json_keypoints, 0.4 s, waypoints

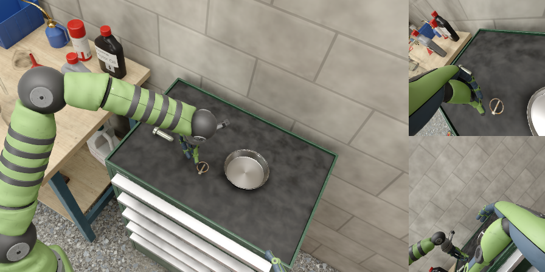R 579 0 256, -15 98 -11, 99 16 6, 118, tips 15 -28 141, 23 110 144, 6 110 144. L 580 404 72, 7 -24 -97, 27 -93 25, 17, tips 15 -25 147, 23 -57 144, 6 -57 144. Camera 400 -144 1031, 20 53 -82, 96 -26 7
{"right": {"points": [596.7, -118.4, 268.5, 510.6, -11.3, 251.8, 646.7, 10.4, 259.8], "thumb": [15.1, -27.7, 140.8], "index": [23.2, 110.2, 143.8], "middle": [6.2, 110.4, 143.8]}, "left": {"points": [571.6, 431.9, 188.2, 585.3, 386.4, 76.4, 575.4, 420.7, 67.3], "thumb": [15.2, -25.0, 146.6], "index": [23.2, -57.0, 143.7], "middle": [6.1, -56.8, 143.7]}}

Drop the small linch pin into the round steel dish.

{"right": {"points": [596.7, -118.2, 268.4, 510.6, -11.1, 251.7, 646.7, 10.6, 259.9]}, "left": {"points": [598.2, 438.7, 142.4, 611.7, 393.4, 30.6, 601.3, 427.8, 21.6], "thumb": [15.3, -25.1, 145.9], "index": [23.2, -57.1, 143.7], "middle": [6.0, -56.6, 143.2]}}
